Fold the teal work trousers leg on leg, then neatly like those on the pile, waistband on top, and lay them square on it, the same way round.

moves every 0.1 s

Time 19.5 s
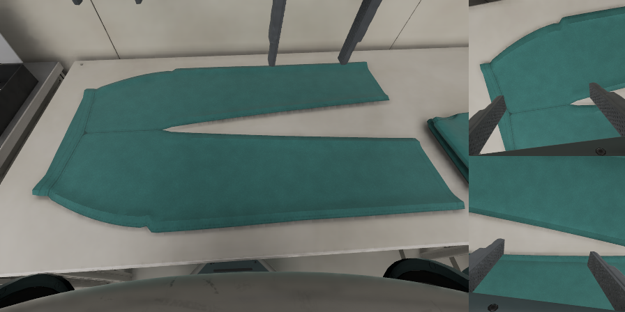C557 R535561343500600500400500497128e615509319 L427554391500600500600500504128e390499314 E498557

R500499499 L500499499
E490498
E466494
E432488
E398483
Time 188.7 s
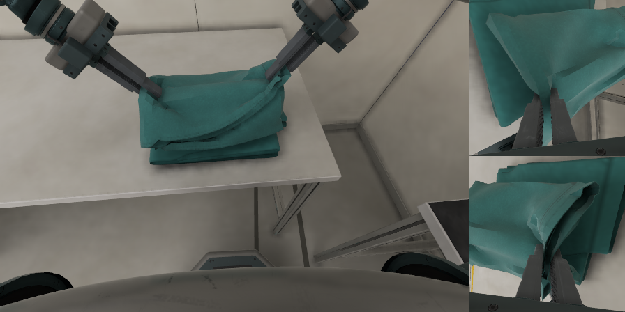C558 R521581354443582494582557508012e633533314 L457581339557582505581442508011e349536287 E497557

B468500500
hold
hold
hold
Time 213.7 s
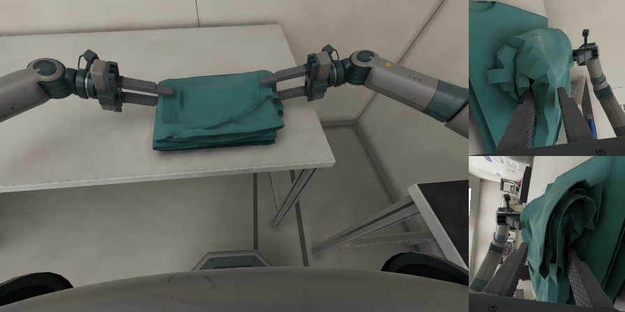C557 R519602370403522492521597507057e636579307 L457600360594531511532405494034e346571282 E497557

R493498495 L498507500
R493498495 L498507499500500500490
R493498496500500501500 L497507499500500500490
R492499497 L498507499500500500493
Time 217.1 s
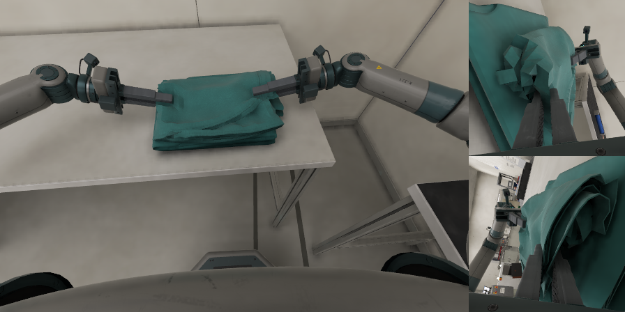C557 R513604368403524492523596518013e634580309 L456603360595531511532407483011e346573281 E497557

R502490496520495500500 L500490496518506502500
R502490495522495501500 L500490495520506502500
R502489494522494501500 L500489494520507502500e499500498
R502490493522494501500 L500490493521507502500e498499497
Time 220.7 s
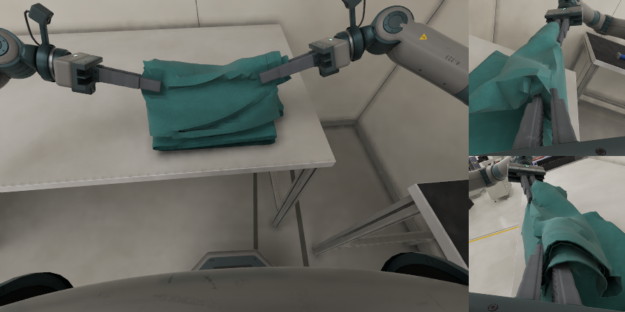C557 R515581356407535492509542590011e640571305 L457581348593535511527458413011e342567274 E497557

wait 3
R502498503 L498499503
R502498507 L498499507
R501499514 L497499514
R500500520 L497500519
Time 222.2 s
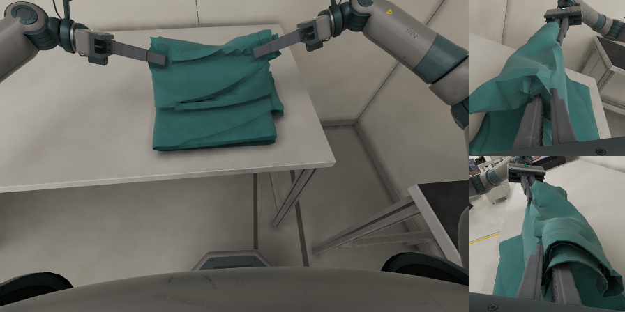C557 R513582385407535492509545589011e625572320 L454582377593535511527455415011e353570293 E497557

R498500542495503499500 L494499542494497500500
R499501538493504498500 L495500538493496501500
R499502534490505497500 L495502534490495501500
R499502531487506496500 L496503530487494501500e520491525
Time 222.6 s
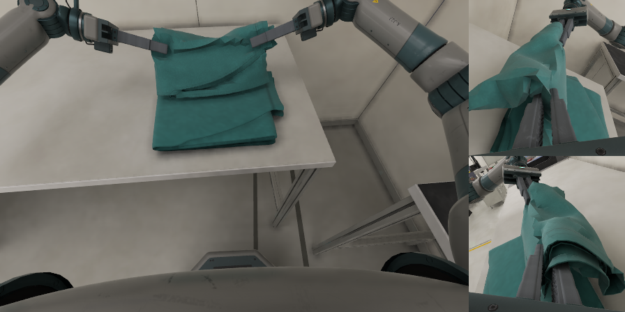C557 R511583397407536492513552584011e615570327 L453583390592536511530448420011e360570302 E497557

R500505526485507495500 L496504526484493501500
R500506522483508495500 L496506522482492501500
R501510517481509495500 L497508517480491501500
R501511514479510495500 L497512514479490501500
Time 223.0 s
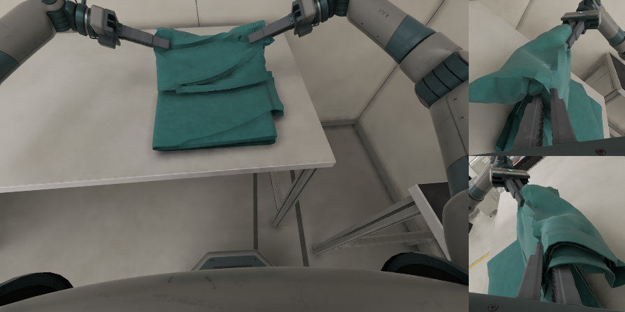C557 R511586405408539492522567571011e608567332 L452586397591539511536433435011e365567308 E497557

R501514511478511495500 L498514511478490501500
R501515510478511495500 L498515510477490501500
R501514508479511495500 L498514508478490500500
R501513506480510495500 L499513506479490500500
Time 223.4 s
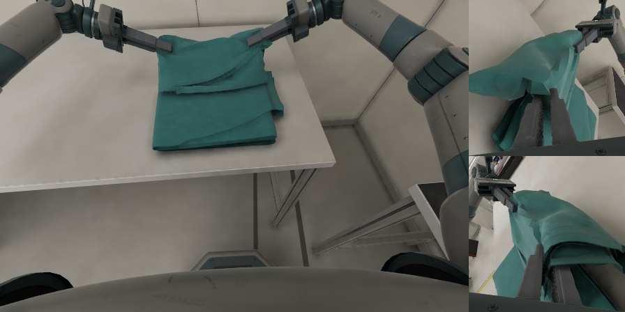C557 R511591408410542493534580550011e605566334 L452591401590542510543420458011e368567311 E497557

R501511504482509496500 L499511504481491500500e507497506
R501510503484508497500 L499509502484492500500e505495505
R501508502486507497500 L499507502487493500500
R500506501489506498500 L500506501489494500500
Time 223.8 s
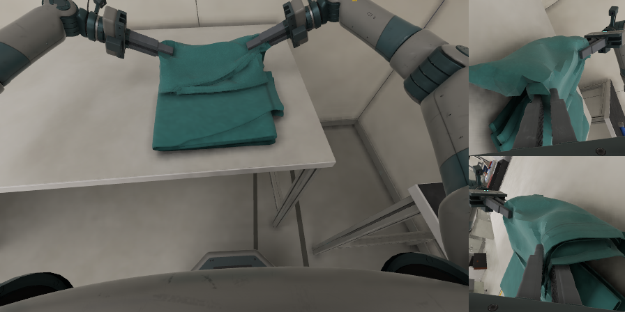C557 R511595410411544493540586531011e603566335 L452595402589544511545414477011e369565312 E497557

R500504500492505498500 L500505500491495500500
R500502499494503499500 L500503499494497500500
R501501499
L500499498498499500500
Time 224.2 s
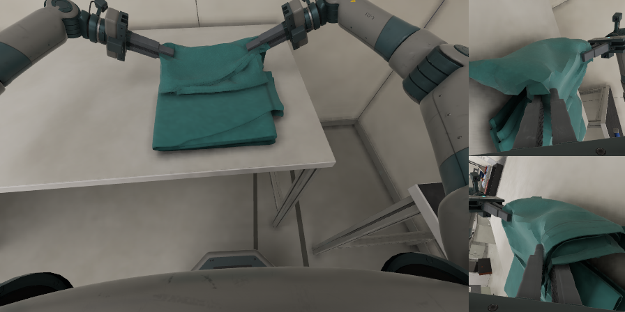C557 R511596410411545493542587524011e602566335 L452596402589545511546413485011e370565312 E497557

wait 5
R501498498
hold
hold
R501498498
hold
hold
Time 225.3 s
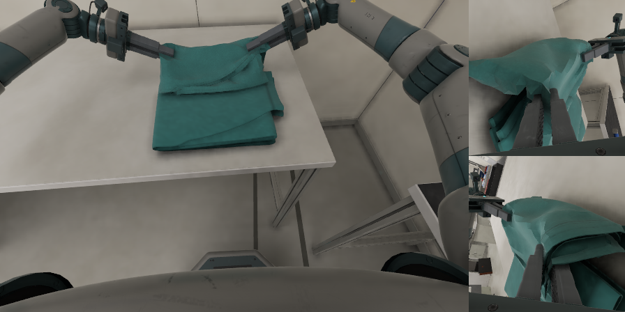C557 R511596410411545493542587524011e602566335 L452596402589545511546412486011e369565312 E497557

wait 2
R501498496497502499500 L500498497497498500500
R501498493493504499500 L501498494494497500500
R502498488489506499500 L501498488489494499500
R503497484485508499500 L501497484485493498500
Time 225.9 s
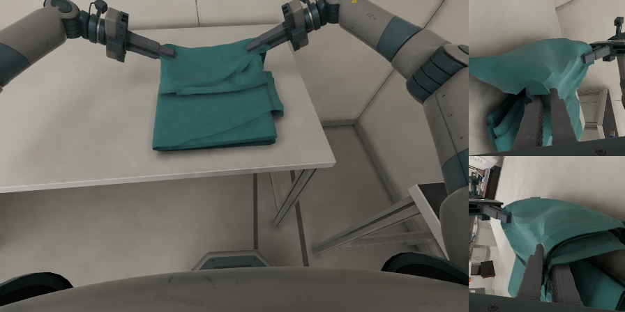C557 R511596408411545493544588517011e604565334 L452596401589545511546412492011e368565311 E497557

R503497482484509499500 L501497482483492498500
R502497481483509499500 L502497481483492498500
R503498481484508498500 L502497481484492498500
R503498480484508498500 L502497480485492498500
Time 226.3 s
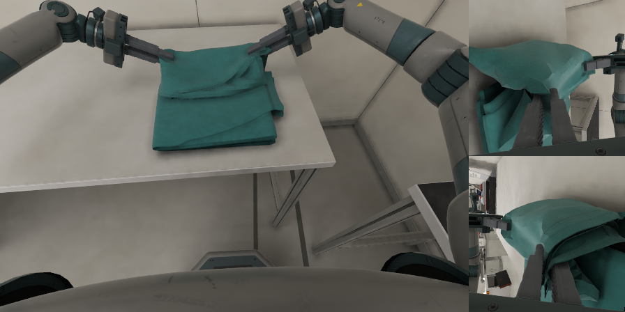C557 R511596403411545493545589496011e610565331 L452596395589545511544411513011e364564307 E497557

R503497480485507498500 L501497480485492498500
R503498480485507499500 L501497480485492498500e490494491
R504497481485507499500 L501497480485493498500e490492490
R504497481486507499500e513492493 L501498481486493498500
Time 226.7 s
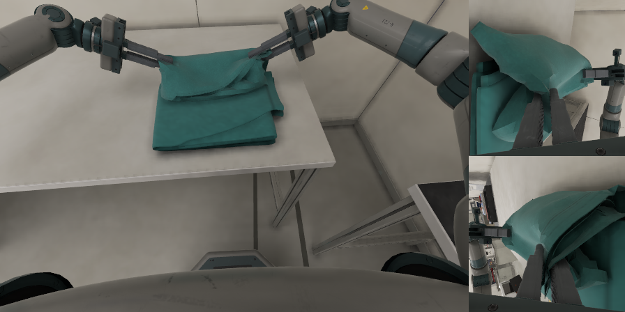C557 R512596397411545493546586478011e616563328 L453595389589545511540414531011e360562303 E497557

R504497485488506499500 L501498484488494499500
R503498488491505499500 L500498488491496499500
L499498492
R502499496
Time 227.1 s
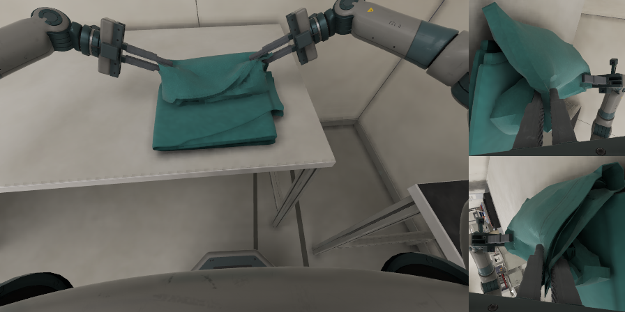C557 R512595393411545493545583465011e620561326 L454595385589545511537417543011e357560301 E497557

hold
hold
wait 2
R502498503502499500500 L499499502501500501500
R502498507503498500500 L499499506503501501500
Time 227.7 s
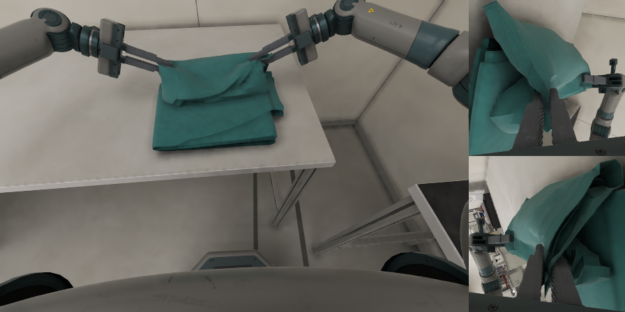C557 R512595392411545493545583465011e620561326 L454595385589545511537417543011e357560300 E497557

R502499513506497501500 L499499512506503501500
R502500517509496501500 L499500517509504500500
R503500521512495502500 L499500521512505500500
R503501523513494502500 L500500523514506500500
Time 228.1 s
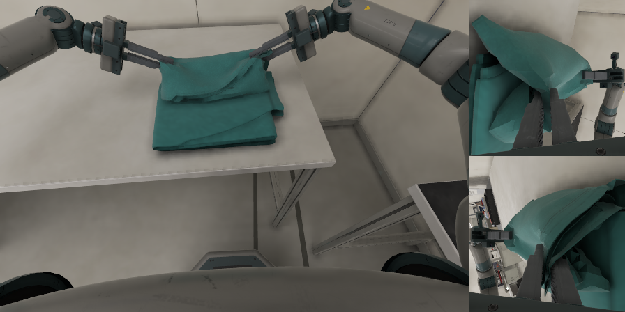C557 R512595397411544492545586475011e616563328 L454595390589544510538414534011e360562304 E497557

R504502524514494503500 L500502524515506500500
R504503524515494504500 L501504524516507499500
R504505523516494505500 L501506523516507499500
R503507520515494505500 L501507520515506498500
